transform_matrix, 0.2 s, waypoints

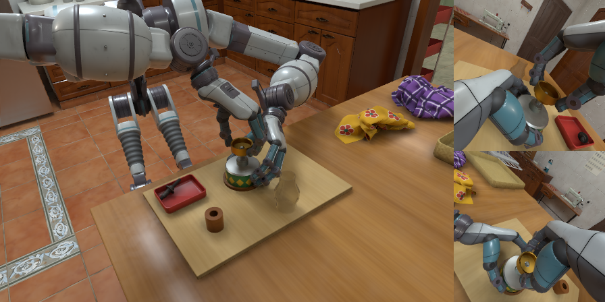R 660 141 942, -1 1 -100, 83 56 0, 47, tips 21 24 153, 34 91 155, 9 90 154. L 658 149 866, 17 -87 -47, -98 -19 -1, 84, tips 22 -7 153, 30 -111 155, 6 -111 155. Base. Camera 1278 -120 1388, -77 28 -57, 38 92 -7
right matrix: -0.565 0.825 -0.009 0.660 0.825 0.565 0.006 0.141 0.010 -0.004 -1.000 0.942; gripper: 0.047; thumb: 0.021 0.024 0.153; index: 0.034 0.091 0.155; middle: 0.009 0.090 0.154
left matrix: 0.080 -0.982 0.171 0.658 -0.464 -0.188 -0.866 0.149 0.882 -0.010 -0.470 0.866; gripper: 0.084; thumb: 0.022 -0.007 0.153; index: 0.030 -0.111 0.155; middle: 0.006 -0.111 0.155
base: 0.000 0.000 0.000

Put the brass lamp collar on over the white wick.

right matrix: -0.565 0.825 -0.009 0.660 0.825 0.565 0.006 0.141 0.010 -0.004 -1.000 0.939; gripper: 0.032; thumb: 0.022 0.040 0.150; index: 0.032 0.083 0.153; middle: 0.009 0.083 0.152
left matrix: 0.081 -0.981 0.175 0.657 -0.470 -0.193 -0.861 0.149 0.879 -0.013 -0.477 0.865; gripper: 0.069; thumb: 0.021 -0.024 0.152; index: 0.028 -0.100 0.155; middle: 0.006 -0.104 0.154
